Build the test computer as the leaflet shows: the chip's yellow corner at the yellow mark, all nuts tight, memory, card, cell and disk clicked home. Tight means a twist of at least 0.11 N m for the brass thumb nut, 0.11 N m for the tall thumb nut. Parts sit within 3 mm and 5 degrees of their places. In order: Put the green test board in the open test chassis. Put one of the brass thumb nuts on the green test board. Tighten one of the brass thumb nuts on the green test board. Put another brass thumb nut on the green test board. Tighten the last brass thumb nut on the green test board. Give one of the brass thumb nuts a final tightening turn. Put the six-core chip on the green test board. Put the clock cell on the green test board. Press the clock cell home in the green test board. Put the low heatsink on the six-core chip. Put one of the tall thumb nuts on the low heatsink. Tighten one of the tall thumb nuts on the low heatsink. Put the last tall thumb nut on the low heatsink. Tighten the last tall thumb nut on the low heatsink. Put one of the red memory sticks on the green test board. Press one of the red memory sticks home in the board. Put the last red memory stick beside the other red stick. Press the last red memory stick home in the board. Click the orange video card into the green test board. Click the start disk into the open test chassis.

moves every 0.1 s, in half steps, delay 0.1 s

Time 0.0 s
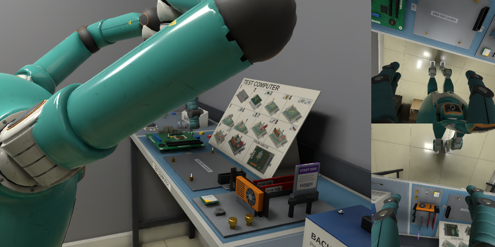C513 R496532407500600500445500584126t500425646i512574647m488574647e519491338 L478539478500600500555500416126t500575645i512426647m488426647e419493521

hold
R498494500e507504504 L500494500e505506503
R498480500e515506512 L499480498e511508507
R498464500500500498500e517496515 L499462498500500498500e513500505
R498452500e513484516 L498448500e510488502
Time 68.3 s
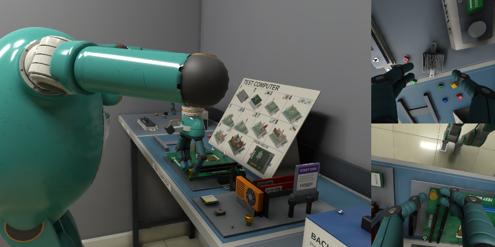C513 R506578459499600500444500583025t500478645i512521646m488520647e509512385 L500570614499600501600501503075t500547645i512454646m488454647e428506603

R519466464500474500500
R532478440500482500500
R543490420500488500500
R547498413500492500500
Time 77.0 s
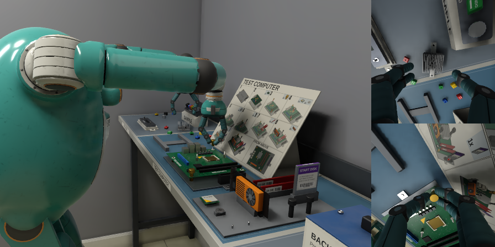C513 R526579523499600501599501483008t500486646i512511646m488511647e510516449 L500570614499600501600501503075t500547645i512454646m488454647e428506603

R500510500
R500510500
R498512500500500502500t500511496i500493498m500490496
R498512500t500512495i500492497m500489496
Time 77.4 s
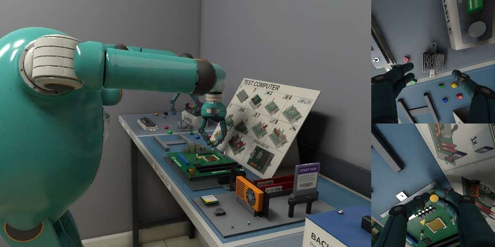C513 R526580523499600500599501483007t500486646i512511646m488511647e510516450 L500570614499600501600501503075t500547645i512454646m488454647e428506603

Rt500513494i500491496m500488495
hold
hold
R500506500
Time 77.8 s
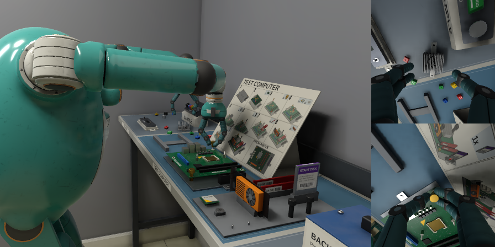C513 R526580523498600500599502483007t500487645i512510646m488511647e510517450 L500570614499600501600501503075t500547645i512454646m488454647e428507603

R500502500
R498498500
R498496500
R500496500
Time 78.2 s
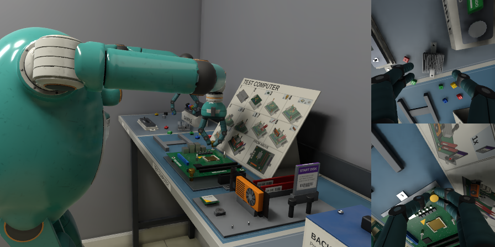C513 R526580523498600500599502483007t500487645i512511646m488511647e510517450 L500570614499600501600501503075t500547645i512454646m488454647e428506603

Rt500509497i500494499m500491497
R500498500
Ri500494498
hold
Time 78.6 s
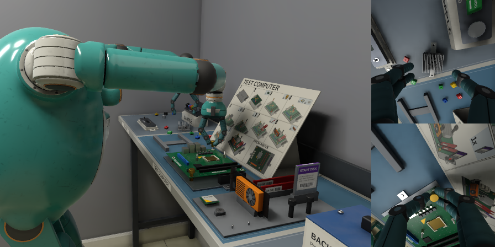C513 R526579523498600500599502483008t500486646i512511647m488511647e510516450 L500570614499600501600501503075t500547645i512454646m488454647e428506603

hold
R500500498
hold
R500502498
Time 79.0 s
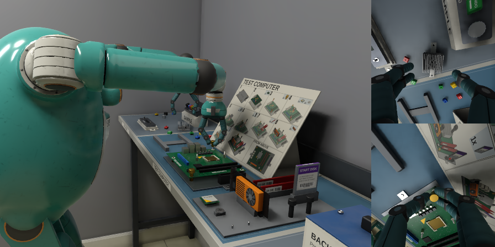C513 R526579523498600500599502483008t500486646i512511647m488511647e510516450 L500570614499600501600501503075t500547645i512454646m488454647e428506603

R500506498
R500508500
R500506500
R500506500
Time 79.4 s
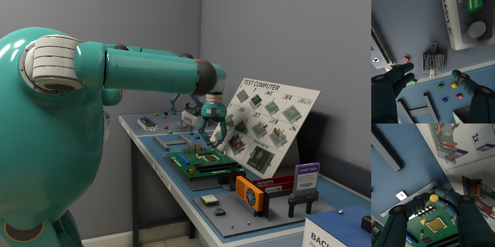C513 R526580523498600500599502483008t500486646i512511647m488511647e510517450 L500570614499600501600501503075t500547645i512454646m488454647e428506603

R500506500
hold
hold
Rt500510496
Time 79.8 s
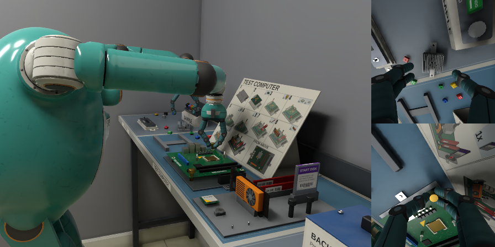C513 R526581523498600500599502483008t500486646i512511646m488511647e510517450 L500570614499600501600501503075t500547645i512454646m488454647e428506603

R500500500
hold
hold
R500502500
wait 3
R500502500
hold
R500504500
Rt500511495i500493497
Rt500512495i500492497m500490496
Rt500513494i500491496m500489495
R500502500500508500500
R500502500500546500500
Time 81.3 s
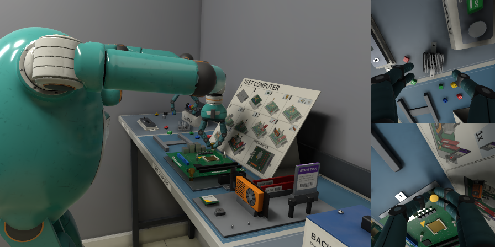C513 R526581523498600500598502483007t500486645i512510646m488511647e510517450 L500570614499600501600501503075t500547645i512454646m488454647e428506603

R501502502500586500500i500492497
R501502502500604500500
R501502502500606498500
R501502502500608498500
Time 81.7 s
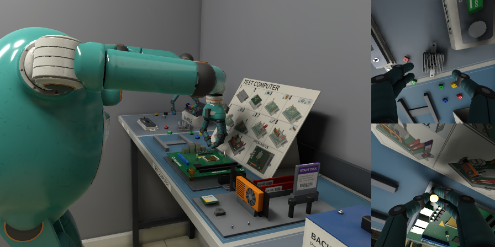C513 R526581523498600500569501427007t500487645i512510646m488511647e510518450 L500570614499600501600501503075t500547645i512454646m488454647e428506603

R502502500500606500500
R502502500500606500500
R502502500500608500500
R502502500500608500500
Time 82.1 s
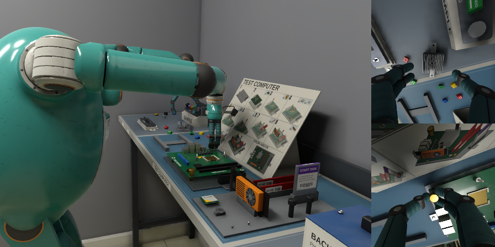C513 R526581523498600500495500400007t500487645i512510646m488511647e510518450 L500570614499600501600501503075t500547645i512454646m488454647e428506603

R502502500500608500500
R502502500498606500500
R502502499498608500500
R502502499500606498500
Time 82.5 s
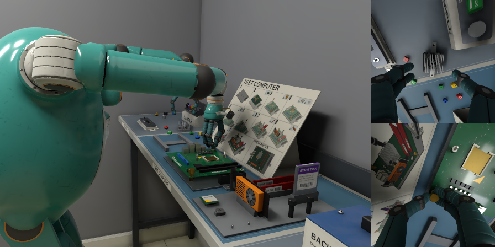C513 R527581523498600500424498435007t500487645i512510646m488511647e510519450 L500570614499600501600501503075t500547645i512454646m488454647e428506603

R502502499500608498500
R502502499500608500500
R500502498500608500500
R500502498499608498500
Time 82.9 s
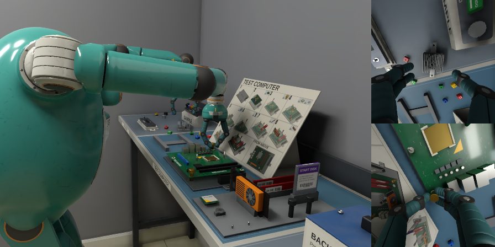C513 R527581522498600501401498512007t500487645i512510646m488511647e510520450 L500570614499600501600501503075t500547645i512454646m488454647e428506603

R500502498499608498500e498514500
R500502498500608500500
R500502500500606500500
R500502500498606500500
